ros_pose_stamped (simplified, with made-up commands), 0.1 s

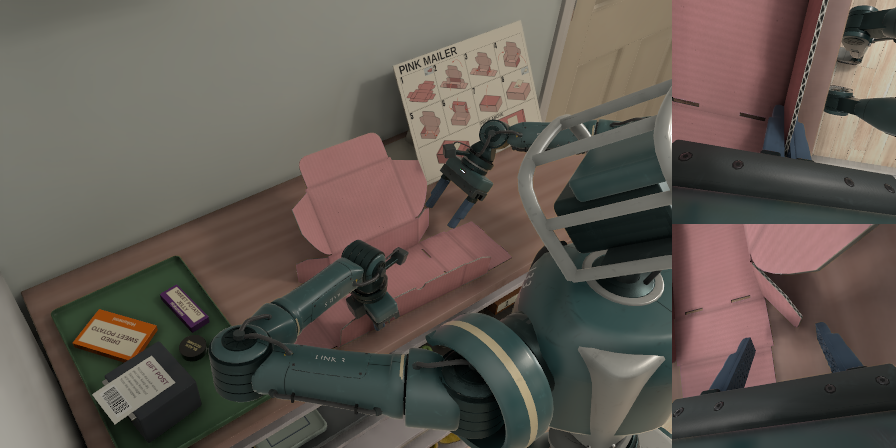R 534 -181 43, 3 60 -80, 100 -7 -1, 72. L 380 117 21, 4 -22 -97, -100 5 -5, 3. Base. Camera -245 635 1021, 61 -41 -68, -56 -83 0
right_pose: {position: {x: 0.5344, y: -0.1812, z: 0.0430}, orientation: {x: -0.694, y: -0.647, z: -0.227, w: 0.218}}
right_gripper: {position: 0.0718}
left_pose: {position: {x: 0.3797, y: 0.1174, z: 0.0207}, orientation: {x: 0.683, y: -0.721, z: 0.096, w: 0.062}}
left_gripper: {position: 0.0026}
base: {forward: 0.0000, left: 0.0000, turn_left: 0.000}

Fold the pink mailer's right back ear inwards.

right_pose: {position: {x: 0.5209, y: -0.1579, z: 0.0412}, orientation: {x: -0.698, y: -0.651, z: -0.215, w: 0.206}}
left_pose: {position: {x: 0.3787, y: 0.1209, z: 0.0048}, orientation: {x: 0.686, y: -0.719, z: 0.089, w: 0.066}}
left_gripper: {position: 0.0001}
